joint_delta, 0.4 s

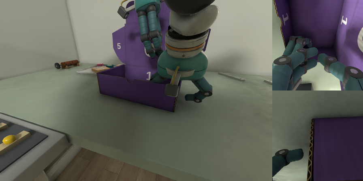R joints 118 39 -97 120 61 -84 35, 460 -29 816, 46 -10 -88, 21 98 0, 44, tips 0 -31 129, 12 30 130, -12 30 130. L joints 104 51 -58 100 96 -88 -121, 499 34 933, 0 -26 -96, 98 -21 5, 0, tips 0 9 146, 12 -8 147, -12 -8 147. Torso joints 396. Base. Head 13 25. Camera 187 21 955, 88 20 -42, 23 -97 0

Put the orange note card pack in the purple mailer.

R532519533513548482482501t500500501i500501500m500500500 L494547511520508487566500t500500500i500500500m500500500 B500500500
